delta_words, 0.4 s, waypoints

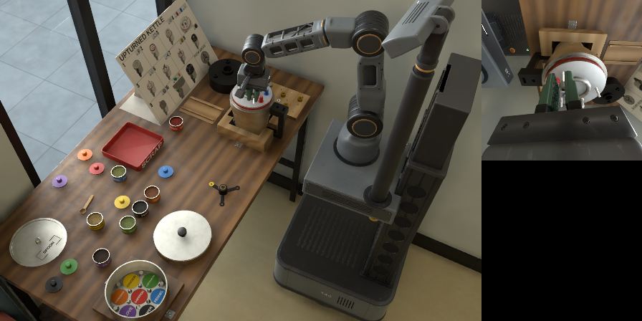R 45 1192 1228, 0 100 1, -96 0 27, 12. Base. Camera 1420, 0 78 62, 100 0 0

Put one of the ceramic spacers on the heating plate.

R down 9 close 12 B500500500
